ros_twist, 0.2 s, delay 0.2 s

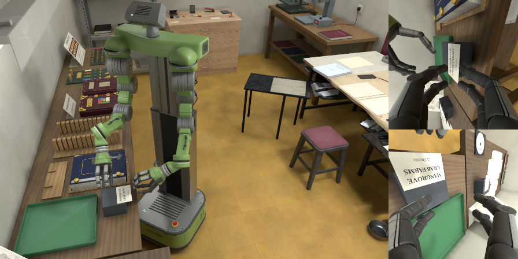R 565 34 147, 56 43 -71, 59 39 71, 80, tips 18 -48 147, 18 48 147, -18 48 147, -18 -48 147. L 473 147 100, 59 -66 -47, -31 35 -88, 20, tips 18 18 147, 18 -18 146, -18 -18 146, -18 18 147. Base. Camera 1285 895 1208, -72 -38 -58, -46 89 -1

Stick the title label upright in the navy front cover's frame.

right_twist: {linear: {x: 0.013, y: 0.011, z: -0.002}, angular: {x: 0.03, y: -0.05, z: 0.07}}
right_gripper: {position: 0.080}
right_thumb: {thumb_x: 0.000, thumb_y: 0.000, thumb_z: 0.000}
right_index: {index_x: 0.000, index_y: 0.000, index_z: 0.000}
right_middle: {middle_x: 0.000, middle_y: 0.000, middle_z: 0.000}
right_ring: {ring_x: 0.000, ring_y: 0.000, ring_z: 0.000}
left_twist: {linear: {x: 0.002, y: 0.000, z: 0.000}, angular: {x: 0.00, y: 0.00, z: 0.00}}
left_gripper: {position: 0.020}
left_thumb: {thumb_x: 0.000, thumb_y: 0.000, thumb_z: 0.000}
left_index: {index_x: 0.000, index_y: 0.000, index_z: 0.000}
left_middle: {middle_x: 0.000, middle_y: 0.000, middle_z: 0.000}
left_ring: {ring_x: 0.000, ring_y: 0.000, ring_z: 0.000}
cmd_vel: {linear: {x: 0.000, y: 0.000}, angular: {z: 0.00}}
